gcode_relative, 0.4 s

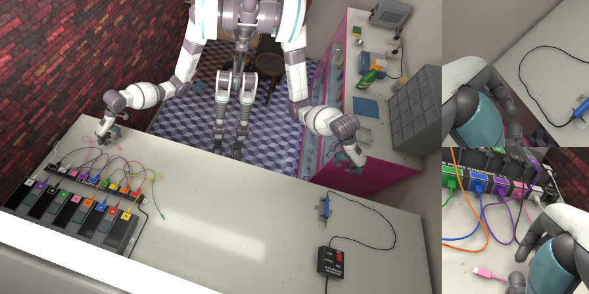R 460 -685 40, 8 6 -100, 65 -76 0, 6, tips 24 39 133, 26 77 135, 8 54 93. L 621 483 201, 0 1 -100, -50 -87 -1, 3, tips 24 -41 133, 27 -75 135, 9 -55 93. Base. Camera 1072 -109 1102, -50 2 -86, -4 100 5

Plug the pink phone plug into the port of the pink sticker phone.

T1 G91 G1 X11.3 Y15.6 Z-16.5 A-1.5 B-2.0 C0.5 S6.7
T2 G91 G1 X0.0 Y0.0 Z0.0 A0.0 B0.0 C0.0 S2.6
